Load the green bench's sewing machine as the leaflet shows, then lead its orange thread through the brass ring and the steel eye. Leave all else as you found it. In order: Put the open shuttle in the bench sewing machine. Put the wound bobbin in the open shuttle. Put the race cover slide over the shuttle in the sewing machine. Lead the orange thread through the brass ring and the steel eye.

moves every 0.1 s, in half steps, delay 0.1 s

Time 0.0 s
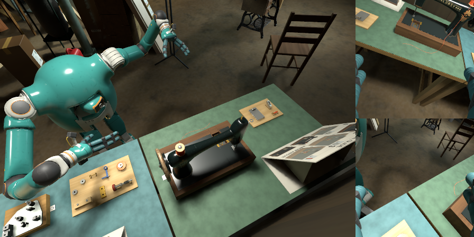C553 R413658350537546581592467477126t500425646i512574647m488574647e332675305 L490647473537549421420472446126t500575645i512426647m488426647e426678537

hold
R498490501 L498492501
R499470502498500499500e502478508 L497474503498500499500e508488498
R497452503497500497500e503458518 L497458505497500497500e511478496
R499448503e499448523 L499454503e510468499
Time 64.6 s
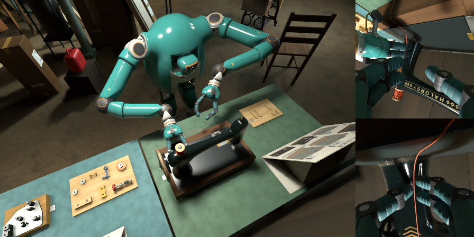C553 R493690342532527409595490530001t500490646i512509647m488509647e401665401 L521674386463547420593523470028t500523645i512478646m488478647e609635465

Rt500505498i500497499m500497499
Rt500508497i500495498m500495498
Rt500510495i500493497m500493497
Rt500508497
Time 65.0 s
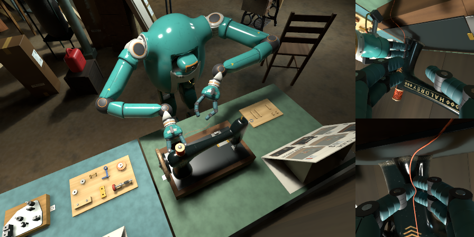C553 R493690342532527409595490530000t500494645i512505646m488505646e401665401 L521674386463547420593523470028t500523645i512478646m488478647e609635465

Rt500504498i500497499m500496499
Rt500501500i500499500m500499500
hold
Rt500501500
hold
R498498503
R495494508
R494486517
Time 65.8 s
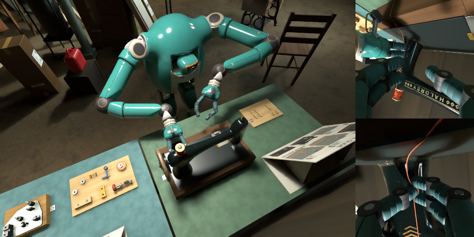C553 R493689343532527409595490530000t500496644i512504646m488504646e400665401 L521674386463547420593523470028t500523645i512478646m488478647e609635465

R493480526
R492476531502498501500
R492470531503496499500
R497462527503494499500
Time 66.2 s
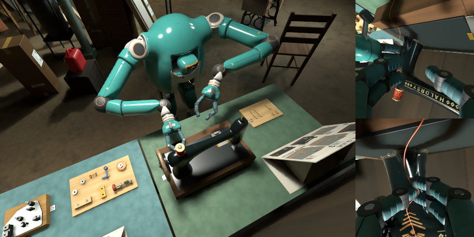C553 R491685348532528410595490531000t500496645i512504646m488504646e398663401 L521674386463547420593523470028t500523645i512478646m488478647e609635465

R502458523505492503500e489462491
R507452519505490503500e491454487 L495500497
R510450518505488503500 L484498488498500499500e486498481
R509450515508488503500 L467496477497500498500e473500468
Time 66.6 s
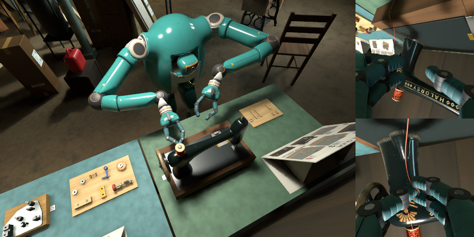C553 R491676353537531412593490536000t500496645i512504646m488504646e395655400 L521674385463547420593523470028t500523645i512478646m488478647e609636465

R509450515508488503500 L454496468497500498500e460504458
R509450515505488503500 L447496464e454504454
R509450515505488503500 L446496463e451502454
R509450515508488503500 L452496467502498501500e454500461
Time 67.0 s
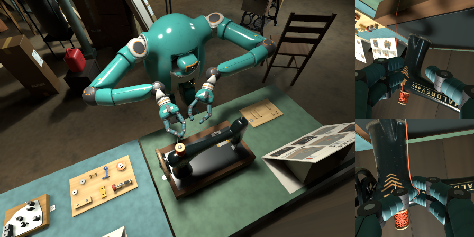C553 R494665357544536418589491544000t500496645i512504646m488504646e394646398 L512673379463546419593521470028t500523645i512478646m488478647e601636456

R511450516508488503500 L464496475503498502500
R509454515505490503500 L478496483
R507466512503492502500
R504478505503494499500 L498500499
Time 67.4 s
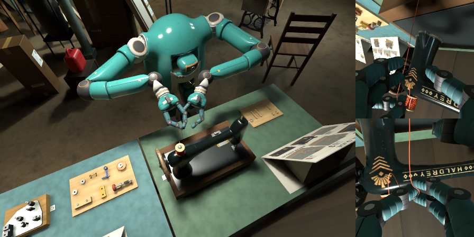C553 R496655360550541423586491551000t500496645i512504646m488504646e393636398 L504673373464547419593522471028t500523645i512478646m488478647e593636450

hold
R500498500
hold
hold
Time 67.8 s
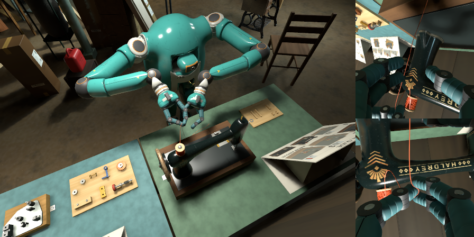C553 R496652361552542425584490553000t500496645i512504646m488504646e392634399 L504673373464547419593522471028t500523645i512478646m488478647e593636450

hold
hold
hold
hold
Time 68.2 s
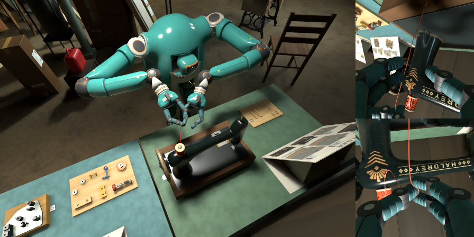C553 R496652361552542425584490553000t500496645i512504646m488504646e392634399 L504673373464547419593522471028t500523645i512478646m488478647e593636450

L497504498498504496500
L493508496497506491500
L486512489494510484500
L483516482491512480500
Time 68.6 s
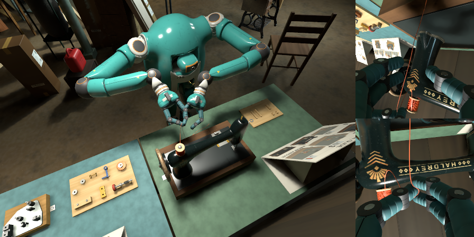C553 R496652361552542425584490553000t500496645i512504646m488504646e392634399 L503674372463547420593519468028t500523645i512478646m488478647e592635449

L482520476490510482500
L481520474494508487500
L484518473497504493500
L486516474
